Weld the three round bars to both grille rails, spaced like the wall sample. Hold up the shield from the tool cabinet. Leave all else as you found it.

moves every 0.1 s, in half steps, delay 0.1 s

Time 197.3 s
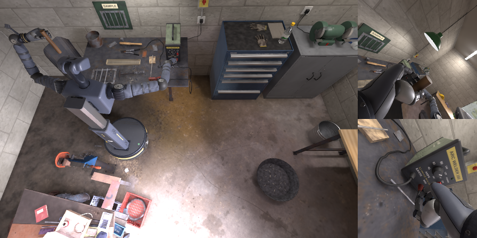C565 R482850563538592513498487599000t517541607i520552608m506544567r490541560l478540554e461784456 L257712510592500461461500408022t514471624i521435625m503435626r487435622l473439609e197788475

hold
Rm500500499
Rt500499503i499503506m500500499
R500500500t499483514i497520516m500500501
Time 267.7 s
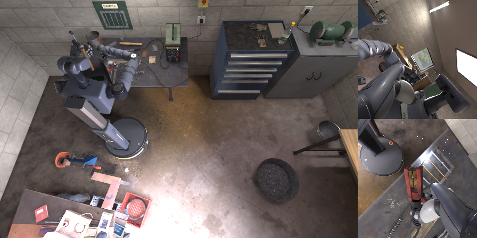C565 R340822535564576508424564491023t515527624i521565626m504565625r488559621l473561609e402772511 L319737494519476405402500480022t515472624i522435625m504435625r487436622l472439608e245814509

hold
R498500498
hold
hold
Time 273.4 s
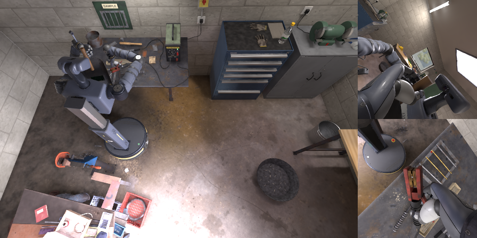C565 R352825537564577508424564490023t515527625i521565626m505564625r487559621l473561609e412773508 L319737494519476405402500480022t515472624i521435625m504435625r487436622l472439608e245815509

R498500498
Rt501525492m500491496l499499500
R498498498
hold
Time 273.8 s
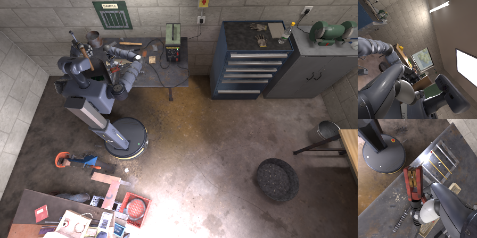C565 R352825537564577508424564490023t515527625i521565626m505564625r487559621l472560609e412774509 L319737494519476405402500480022t515472624i521435625m504435625r487436622l472439608e245815509

R498500498
hold
R498498498
R496498499
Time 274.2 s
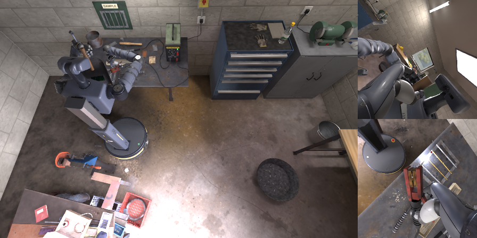C565 R352826536564577508424564490023t515527625i521565626m505564625r487559621l472560609e411774509 L319737494519476405402500480022t515472624i521435625m504435625r487436622l472439608e245815509

Rl501499499
R498500498
hold
R498500498
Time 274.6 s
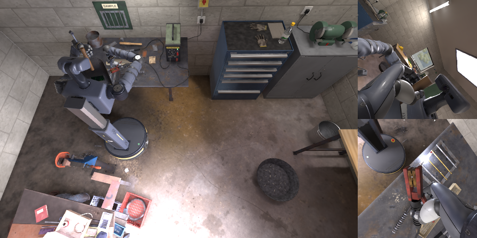C565 R351826536564576508424564490023t515527625i521565626m505564625r487559621l473560609e411774509 L319737494519476405402500480022t516472624i521435625m504435625r487436622l472439608e245815509

hold
hold
R498498498
R498500498
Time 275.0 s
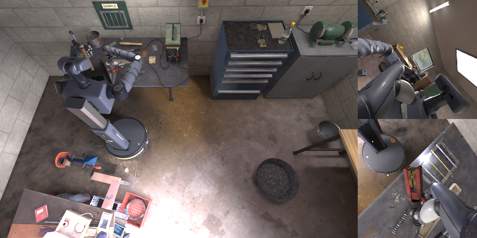C565 R351826536564576508424564490023t515527625i521565626m505564625r487559621l473560609e411774509 L319737494519476405402500480022t516472624i521435625m504435625r487436622l472439608e245815509

R498500500
R498500500
hold
R498498498
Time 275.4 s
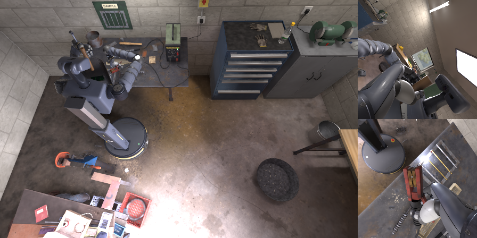C565 R351827537564577508424564490023t515527625i521565626m505564625r487559621l473560609e411775509 L319737494519476405402500480022t515472624i521435625m504435625r487436622l472439608e245815509

R496498499
hold
R498500498
hold
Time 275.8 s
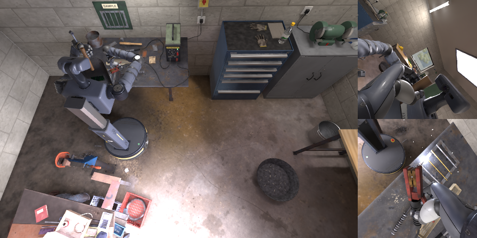C565 R350827537564576508424564490023t515527625i521565626m505564625r487559621l473560609e410775509 L319737494519476405402500480022t515472624i521435625m504435625r487436622l472439608e245815509

R498500498
hold
R498500498
hold
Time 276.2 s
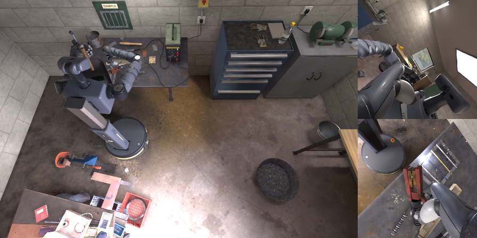C565 R350828537564576508424564490023t515527625i521565626m505564625r487559621l473560609e410775509 L319737494519476405402500480022t515472624i521435625m504435625r487436622l472439608e245815509

R498498498
R498498498
hold
R502490498
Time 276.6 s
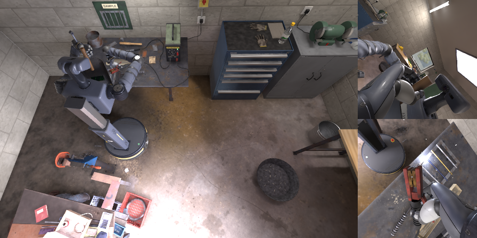C565 R350828537564577508424564490023t515527625i521565626m505564625r487559621l473560609e410775509 L319737494519476405402500480022t515472624i521435625m504435625r487436622l472439608e245815509

R508478499
R518466501
R531462505
R557472515
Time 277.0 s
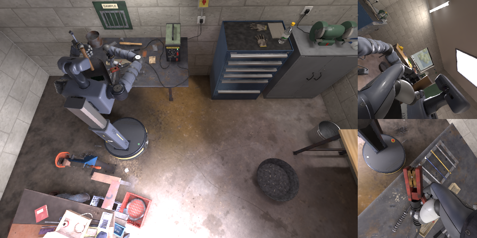C565 R353822537564577508424564490023t515527625i521565626m505564625r487559621l473560609e413773508 L319737494519476405402500480022t515472624i521435625m504435625r487436622l472439608e245815509

R574490523
R566510520
R540522512
R515518506e511502494
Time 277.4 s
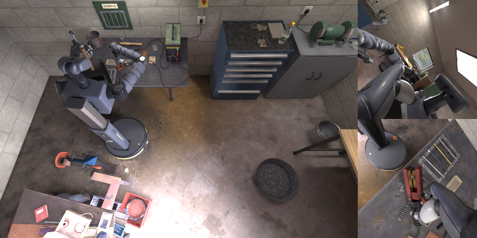C565 R367824541564577508424564490023t515527625i521565626m505564625r487559621l473560609e422774504 L319737494519476405402500480022t515472624i521435625m504435625r487436622l472439608e245815509

hold
hold
hold
hold
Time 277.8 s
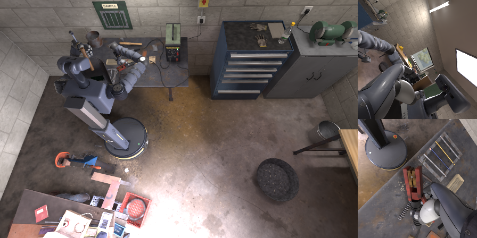C565 R367825542564577508424564490023t515527625i521565626m505564625r487559621l473560609e422773504 L319737494519476405402500480022t515472624i521435625m504435625r487436622l472439608e245814509

hold
Lt503463483m501509497
hold
Rl499500500
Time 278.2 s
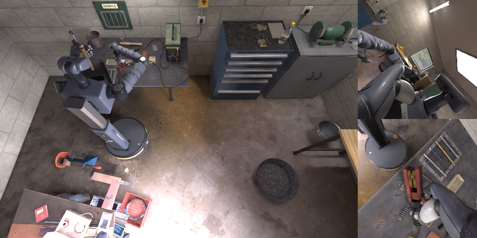C565 R367825542564577508424564490023t515527625i521565626m505564625r487559621l473560609e422773504 L319737494519476405402500480022t515472624i521435625m505435625r487436622l472439608e245814509

R499496496
R498498486
R497500478
R495504479
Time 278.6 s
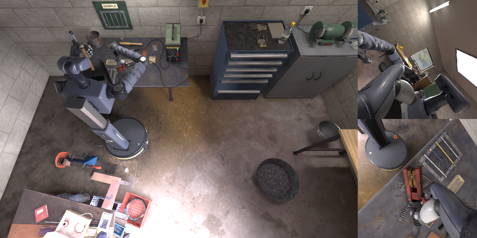C565 R367825539564577508424564490023t515527625i521565626m505564625r487559621l472561609e423774504 L319737494519476405402500480022t515472624i521435625m505435625r487435622l472439608e245814509

R493506483
R492508489l501499500
R493508495
R495504497
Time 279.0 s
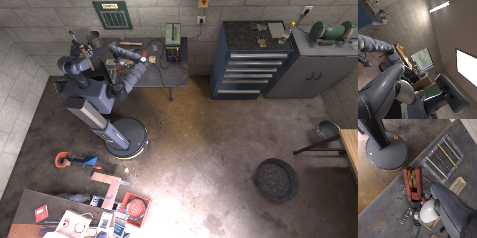C565 R365827537564576508424564490023t515527625i521565626m505564625r487559621l473561609e423775504 L319737494519476405402500480022t515472624i521435625m505435625r487435622l472439608e245814509

R496502499
hold
R498498498
R498498498
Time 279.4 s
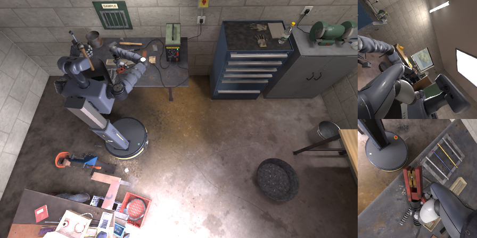C565 R365828537564576508424564490023t515527625i521565626m505564625r487559621l473561609e422775504 L319737494519476405402500480022t515472624i521435625m505435625r487435622l472439608e245814509

R496498499
R496500499
hold
R498498498
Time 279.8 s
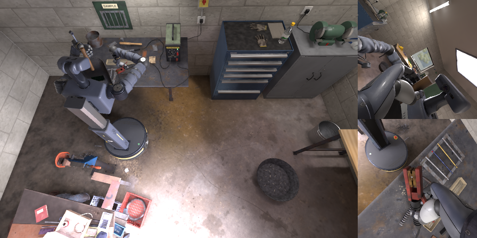C565 R364828537564577508424564490023t515527625i521565626m505564625r487559621l473561609e422775504 L319737494519476405402500480022t515472624i521435625m505435625r487435622l472439608e245814509

R496498499
hold
R498498498
R498498498
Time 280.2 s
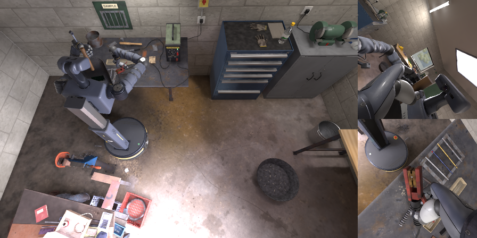C565 R364828537564577508424564490023t515527625i521565626m505564625r487559621l473561609e421775504 L319737494519476405402500480022t515472624i521435625m505435625r487435622l472439608e245814509

R496500499 Lt504463484r501506498l501501500
hold
R498498498
R498498498
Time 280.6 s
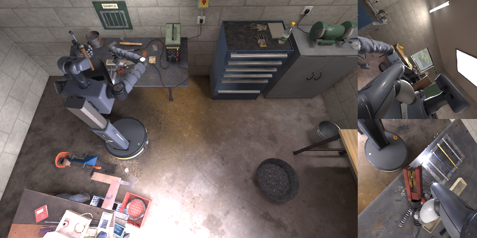C565 R363829537564577508424564490023t515527625i521565626m505564625r487559621l473561609e421776504 L319737494519476405402500480022t515472624i521435625m505435625r488436622l473440608e245814509

hold
R498500498
hold
hold
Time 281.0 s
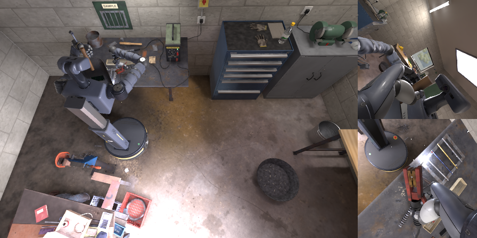C565 R363829537564577508424564490023t515527625i521565626m505564625r487559621l473561609e421776504 L319737494519476405402500480022t515472624i521435625m505435625r488436622l473440608e245814509

R498498498
hold
R498500498
hold
R498500500
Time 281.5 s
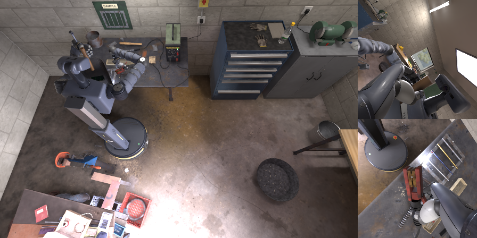C565 R363830537564577508424564490023t515527625i521565626m505564625r487559621l473561609e421776505 L319737494519476405402500480022t515472624i521435625m505435625r488436622l473440608e245814509

hold
R498498498
R498498498
hold
R498500498
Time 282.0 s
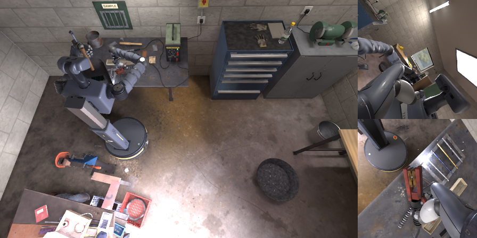C565 R362830537564577508424564490023t515527625i521565626m505564625r487559621l473561609e420776505 L319737494519476405402500480022t515472624i521435625m505435625r488436622l473440608e245814509

hold
R498500498 Lt505463484m500508498r500505499l499500500
hold
R498498498
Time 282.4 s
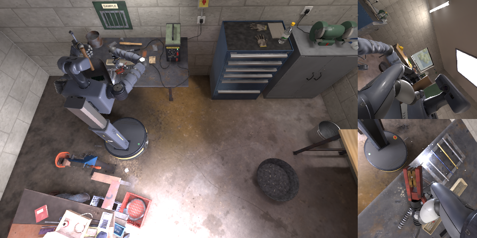C565 R362830537564577508424564490023t515527625i521565626m505564625r487559621l473561609e420777505 L319737494519476405402500480022t516472624i521435625m505435625r488436622l473439609e245814509

R498498498
hold
R498500498
Ll501501500
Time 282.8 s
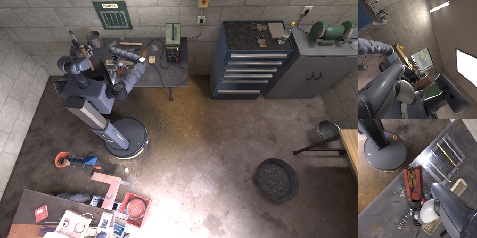C565 R362831537564577508424564490023t515527625i521565626m505564625r487559621l473561609e420777505 L319737494519476405402500480022t516472624i521435625m505435626r488436622l472439609e245814509

hold
R502488500
R506476499
R502466500
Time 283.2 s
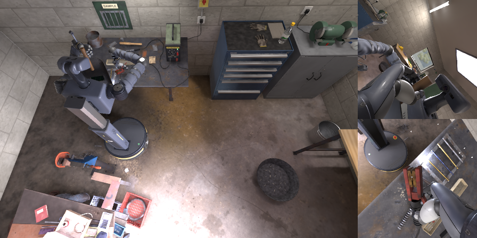C565 R362830537564577508424564490023t515527625i521565626m505564625r487559621l473561609e420776505 L319737494519476405402500480022t516472624i521435625m505435626r488436622l473440609e245814509

R488464502
R459472512
R438488520
R446510516
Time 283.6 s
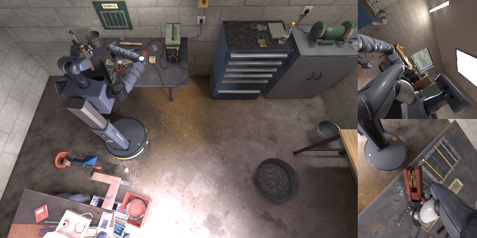C565 R359824538564577508424564490023t515527625i521565626m505564625r487559621l473561609e417774506 L319737493519476405402500480022t516472624i521435625m505435626r488436622l473440609e245814509

R469522509
R490518502
hold
hold
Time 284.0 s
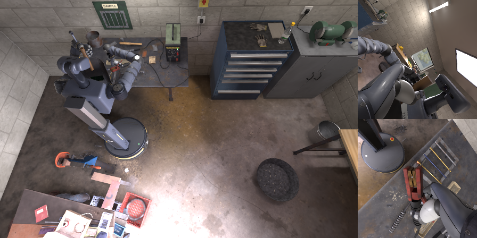C565 R351828541564576508424564490023t515527625i521565626m505564625r487559621l473561609e409776509 L319737494519476405402500480022t516472624i521435625m505435626r488436622l473440609e245814509

hold
hold
hold
hold
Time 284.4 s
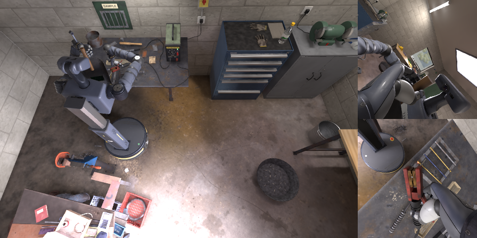C565 R351828541564576508424564490023t515527625i521565626m505564625r487559621l473561609e409776509 L319737494519476405402500480022t516472624i521435625m505435626r488436622l473440609e245814509

hold
hold
hold
R496488511500504500500e490490504
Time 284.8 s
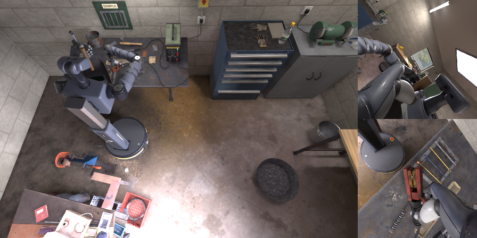C565 R351828541564577508424564490023t515527625i521565626m505564625r487559621l473561609e409776509 L319737494519476405402500480022t516472624i521435625m505435626r488436622l473440609e245814509

R496480527500508500500e486484504 Li499522492m500509497r501506498l499501500
R498482551502516500500e475484508
R503492572502522500500e465492509
R505496584500526500500e453496511
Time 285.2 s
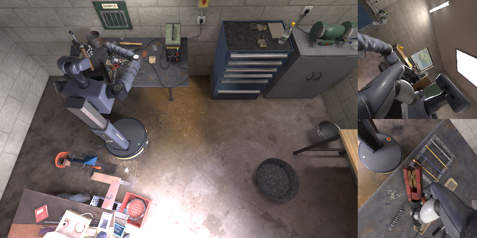C565 R351825549564576502424565498023t515527625i521565626m505564625r487559621l473561609e404773511 L319737493519476405402500480022t516472624i521435626m505435626r488436622l472440609e245815509

R505498582500524502500e451496510
R503508558502516500500
R503514532502510500500
R500512512
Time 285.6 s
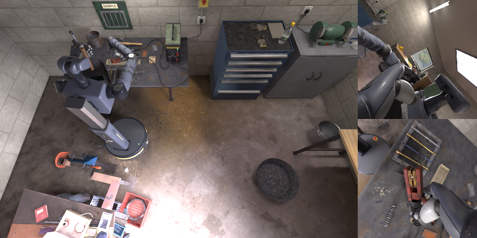C565 R352826563564577492424564508023t515527625i521565626m505564625r487559621l473561609e396773513 L319737494519476405402500480022t516472624i521435626m505435626r488436622l472440609e245814509

R501502504 Lt503464484r500505499
hold
hold
hold
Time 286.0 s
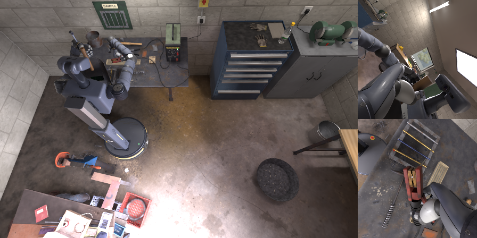C565 R352828565564577491424564510023t515527625i521565626m505564625r487559621l473561609e395774513 L319737494519476405402500480022t516472624i521435626m505435626r488436622l472440609e245814509

hold
R497500507
R494502515
R492506515
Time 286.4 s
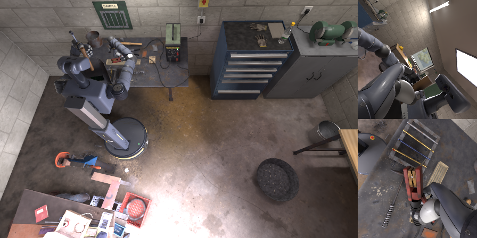C565 R352828566564577491424564510023t515527625i521565626m505564625r487559621l473561609e392774513 L319737494519476405402500480022t516472624i521435626m505435626r488436622l472440609e245814509

R492508513
R493508509
R495506505502500500500 Ll501500500
R496504501
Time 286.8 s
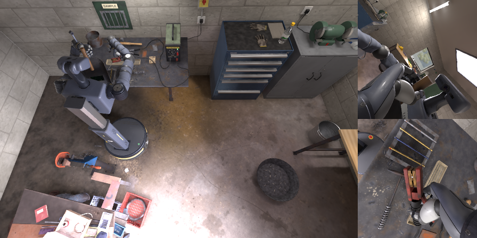C565 R351830568564577491424564510023t515527625i521565626m505564625r487559621l473561609e389775513 L319737494519476405402500480022t516472624i521435626m505435626r488436622l472440609e245814509

R496500499
R498498498 Ll500502500
R498498498
R498498500
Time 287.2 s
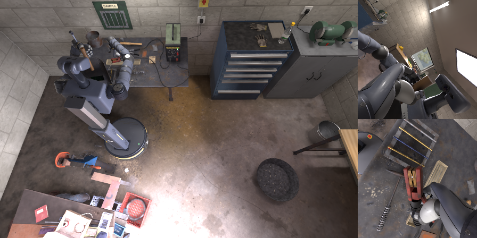C565 R350831568564577491424564511023t515527625i521565626m505564625r487559621l473561609e388776513 L319737494519476405402500480022t516472624i521435626m505435626r488436622l473440609e245814509

R498498500 Ll501500500
R498498498
R498498498
R498498498
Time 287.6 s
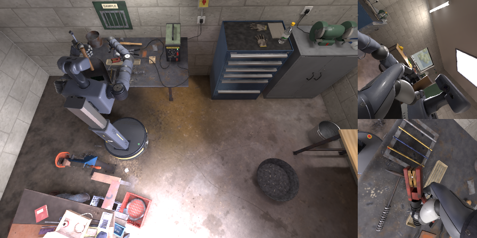C565 R350831569564577491424564511023t515527625i521565626m505564625r487559621l473561609e388776513 L319737494519476405402500480022t516472624i521435626m505435626r488436622l473440609e245814509

R496500499
hold
hold
R498498498
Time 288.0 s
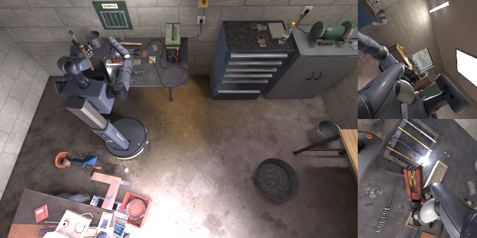C565 R349832569564577491424564511023t515527625i521565626m505564625r487559621l473561609e388776513 L319737494519476405402500480022t516472624i521435626m505435626r488436622l473440609e245814509

Ll500501499
R496498499
R496498501
hold
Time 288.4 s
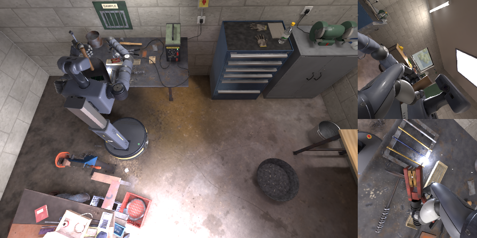C565 R349832569564577491424564511023t515527625i521565626m505564625r487559621l473561609e387776513 L319737494519476405402500480022t516472624i521435626m505435626r488436622l473440608e245814509

R498500498
hold
hold
R498498500
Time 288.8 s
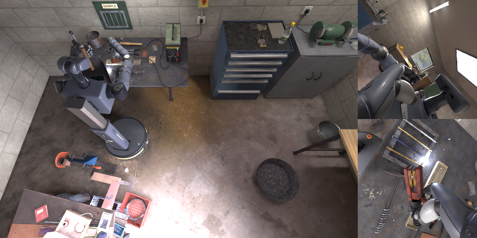C565 R348833569564577491424564511023t515527625i521565626m505564625r487559621l473561609e387777513 L319737494519476405402500480022t516472624i521435626m505435626r488436622l473440608e245814509

Rt500525492m499491496r501498500
R498498498
R498498498
hold
